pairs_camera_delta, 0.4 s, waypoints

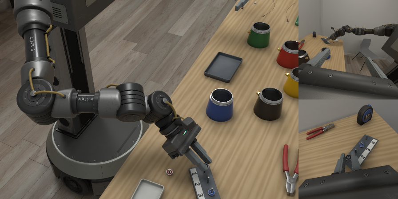R 152 175 996, 66 74 13, -53 58 -61, 18. L 250 -338 1246, -60 66 -44, -79 -44 42, 110. Camera 860, -2 -73 -68

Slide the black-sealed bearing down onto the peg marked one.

R: position x=+0 y=+5 z=+5 grip=-18 | L: position x=+0 y=+0 z=+0
